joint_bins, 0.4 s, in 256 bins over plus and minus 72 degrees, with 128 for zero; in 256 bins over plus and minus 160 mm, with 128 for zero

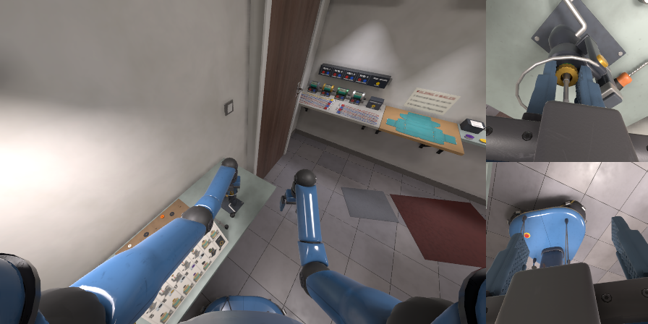R joints 1 14 101 0 -115 -1, 508 -224 233, 0 0 -100, 0 -100 0, 94. L joints -14 41 44 0 -84 -168, 640 75 156, 0 0 -100, 3 100 0, 25. Torso joints 835. Base. Camera 111 2 962, 69 2 -73, 2 -100 0

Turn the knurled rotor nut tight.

128 128 128 128 128 128 255 128 128 128 128 128 128 108 128 128 128 128
